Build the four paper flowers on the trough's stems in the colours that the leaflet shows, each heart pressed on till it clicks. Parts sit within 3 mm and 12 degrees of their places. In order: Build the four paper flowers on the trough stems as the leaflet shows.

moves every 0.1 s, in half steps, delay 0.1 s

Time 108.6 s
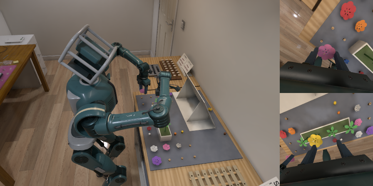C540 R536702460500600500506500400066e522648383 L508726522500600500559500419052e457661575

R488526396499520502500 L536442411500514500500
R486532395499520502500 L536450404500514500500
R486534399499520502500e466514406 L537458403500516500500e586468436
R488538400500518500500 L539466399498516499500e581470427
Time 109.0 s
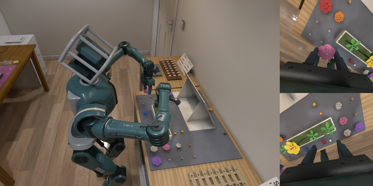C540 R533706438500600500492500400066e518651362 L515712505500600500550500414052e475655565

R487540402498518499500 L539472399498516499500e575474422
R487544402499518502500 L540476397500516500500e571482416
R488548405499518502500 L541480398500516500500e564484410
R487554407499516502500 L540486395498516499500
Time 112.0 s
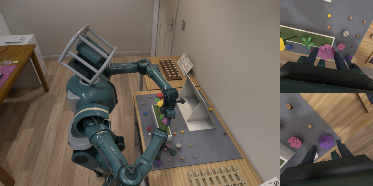C540 R526741387499600500461499408066e490666324 L542712433500600500513500401052e508655500

L500512500
L500510500
hold
L500502500
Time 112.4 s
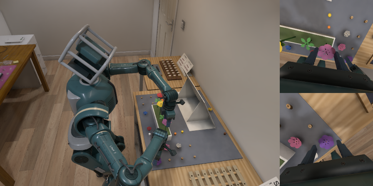C540 R526741387499600500461499408066e490666324 L542715433499600500513500401052e508657500

hold
hold
R500512500500498500500 L500500500500500500510
R500524500500496500500 L500500500500500500508
R500528500
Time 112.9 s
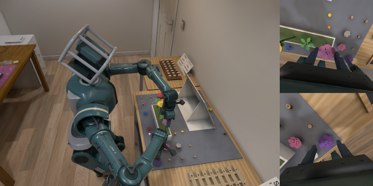C540 R526741387499600500461500408066e490667324 L542715433500600500513500401054e508657501

R500522500
R500514500
R500506500
R500502500
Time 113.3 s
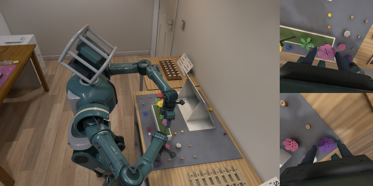C540 R526746387499600500463499407066e491668325 L542715433500600500513500401060e508657501

hold
R500500500500500500484
hold
hold
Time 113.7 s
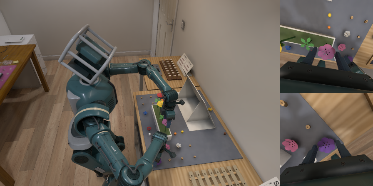C540 R526746387499600500463499407062e491668325 L542715433500600500513500401060e508657501

hold
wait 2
R500488500 L500486500
R501470503 L500468504
R502442510500502500500 L499452526500496500500
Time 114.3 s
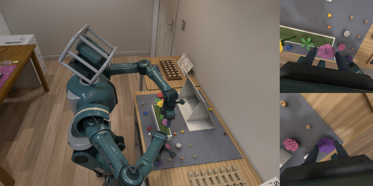C540 R526745388499600500462499407053e491668325 L542713433500600500513500401060e508656501

R504422520500504500500 L500448553500492500505
R508412536500508500500e522464519 L503460582500488500500
R509414552500512500500e537460530 L502476602500484500500e484478589
R513422565500516500500 L503490611499482502500
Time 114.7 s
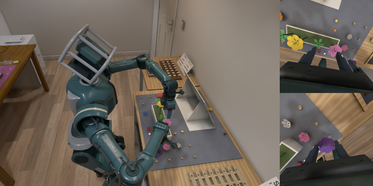C540 R527729393500600500459500409053e492663326 L542704445500600500519500402065e507651510

R516432573500518500500 L502498613499482502500
R519440581499518502500 L500508612502484501500
R518446587500520500500 L502514613502484501500
R518454591500522500500 L503518611500484500500
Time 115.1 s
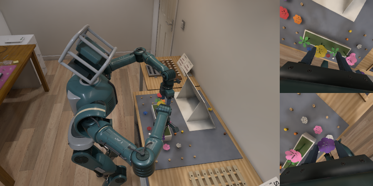C540 R530716406499600500449499414053e503656336 L543704466500600500530500405065e502650530

R519460594500522500500e550468584 L503520611500484500500
R520468597500522500500e546470589 L501524610502484501500
R521478599500522500500e540478591 L502528608502484501500
R521490599500524500500e536488595 L503534606500484500500
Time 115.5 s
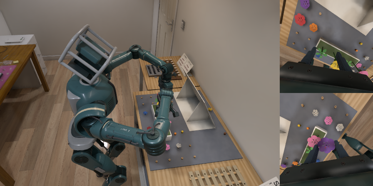C540 R535707429499600499434499425053e514650354 L543709492500600500543500410065e493653546

R519500599501524498500e529494592 L503538605500484500500
R517520589501520498500e523506585 L502544604500484500500
R516538573503516499500e517516569 L501548601500484500500
R512542542502510501500 L503556596502486501500
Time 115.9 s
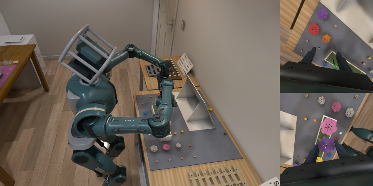C540 R538707446500600499424499435053e521648374 L544716511500600499551500414065e484657558

R505534518 L503566587502488501500
R501524503 L501578571500490500500
R500514500501500498500 L500582555500492500500
R500508500 L500568533500494500500
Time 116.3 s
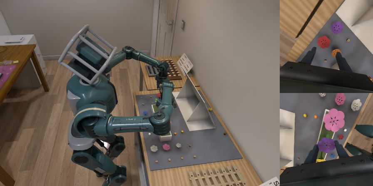C540 R540715452499600500421499439053e522652380 L544732531499600499560500420065e478664564

L501548512
L500522500
L501506498
L500500500
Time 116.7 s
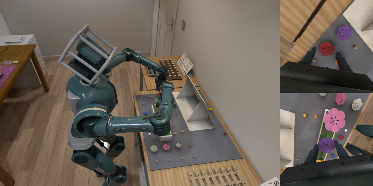C540 R540716452500600500421499439053e523652379 L544740533499600499561500421065e478668564

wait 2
R501502498
R501506498
R500510500
R500512500
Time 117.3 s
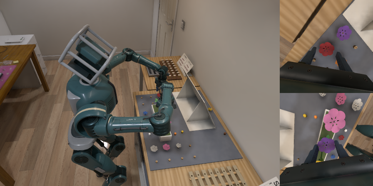C540 R540716452500600500421499439053e523653379 L544740534499600499561500421065e478668564

R500512500
R500512500
R500510500
R500510500
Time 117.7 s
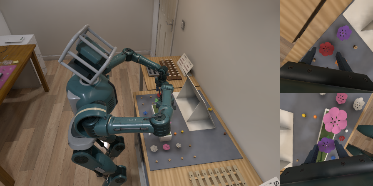C540 R540719452500600500421499439053e523654379 L544740534499600499561500421065e477668564

R500512500
R500512500
R500510500
hold
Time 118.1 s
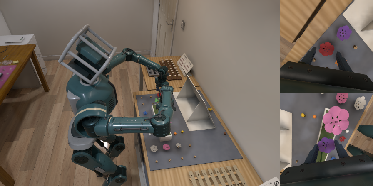C540 R540721452500600500421499439053e523655379 L545740534499600499561500421065e477668564

hold
hold
R500500500500500500508 L500512500
L500524500e503502497
L500528500
